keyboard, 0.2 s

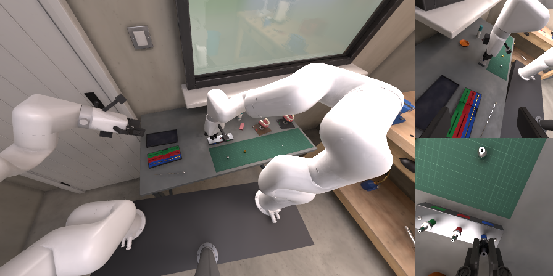R 35 628 460, 0 100 0, -83 0 -55, 13. L -278 434 355, 75 62 23, 54 -36 -76, 89. Camera 694, 0 82 57, 100 0 0

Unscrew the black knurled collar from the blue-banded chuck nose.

R> x13
